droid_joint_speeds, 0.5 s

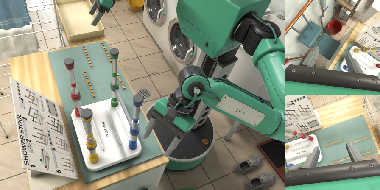R joints 110 55 -93 127 -103 94 -89, 534 -253 1268, 47 -17 -87, -34 -94 -1, 70. L joints 84 59 -65 105 67 -94 54, 653 372 1270, 48 12 -87, 24 -97 0, 70. Torso joints 776. Base. Camera 921 592 1906, -41 -48 -78, -82 56 8

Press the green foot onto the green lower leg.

done
